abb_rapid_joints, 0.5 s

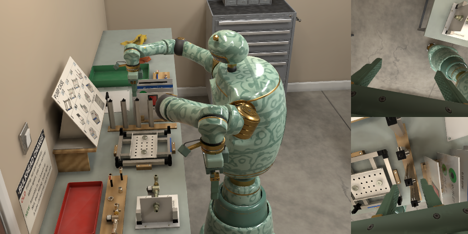R joints 101 58 -84 97 -129 120 -1, 500 -334 218, 1 0 -100, -2 -100 0, 46. L joints 121 11 63 99 13 135 10, 228 579 386, 0 0 -100, 0 -100 0, 110. Torso joints 313. Base. Camera 361 1513 1187, -3 -85 -52, -100 5 -3
T_ROB_R: MoveAbsJ [101.1,58.5,-84.2,97.5,-128.9,120.4,-0.7], vmax, fine, tool0;
T_ROB_R: g_MoveTo 46.0;
T_ROB_L: MoveAbsJ [121.1,11.5,63.3,99.2,12.8,134.7,9.9], vmax, fine, tool0;
T_ROB_L: g_MoveTo 110.0;
Set_torso [312.7];
Set_base [0.0,0.0,0.0];

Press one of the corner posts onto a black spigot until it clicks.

T_ROB_R: MoveAbsJ [92.1,59.6,-83.8,99.8,-129.6,111.6,4.4], vmax, fine, tool0;
